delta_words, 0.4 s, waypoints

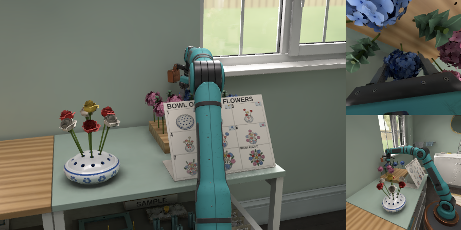R 60 501 1860, -17 98 11, -55 0 -83, 76. Base. Camera 1423, 0 30 95, 100 1 0

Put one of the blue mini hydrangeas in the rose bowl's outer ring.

R left 12 up 93 near 11 cw 1 tipright 1 close 2 B500500500
